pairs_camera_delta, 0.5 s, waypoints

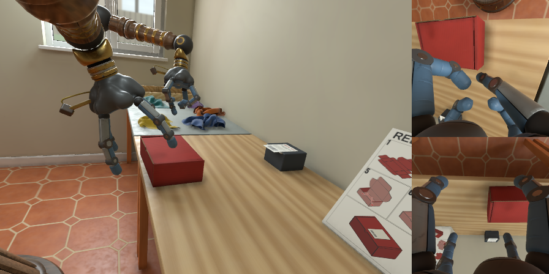R -172 16 605, 29 85 44, 36 -53 77, 177, tips 0 -97 183, 99 0 182, 0 100 182, -99 0 181. L -126 -107 962, -11 99 -7, -93 -8 36, 15, tips 0 1 179, 34 0 132, 0 -34 132, -34 0 132. Base. Camera 380, 10 -94 -31

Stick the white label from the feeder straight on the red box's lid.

R: position x=+0 y=+0 z=+0 rotation rx=-0.2 ry=+0.1 rz=+0.0 grip=-30 thumb thumb_x=+0 thumb_y=+19 thumb_z=+3 index index_x=-13 index_y=+0 index_z=+2 middle middle_x=+0 middle_y=-13 middle_z=+2 ring ring_x=+13 ring_y=+0 ring_z=+2 | L: position x=+1 y=+0 z=+0 rotation rx=+0.0 ry=-0.1 rz=+0.4 grip=-1 thumb thumb_x=+0 thumb_y=+1 thumb_z=+0 index index_x=+0 index_y=+0 index_z=+0 middle middle_x=+0 middle_y=+0 middle_z=+0 ring ring_x=+0 ring_y=+0 ring_z=+0 | base forward=+0 left=+0 turn_left=+0.0
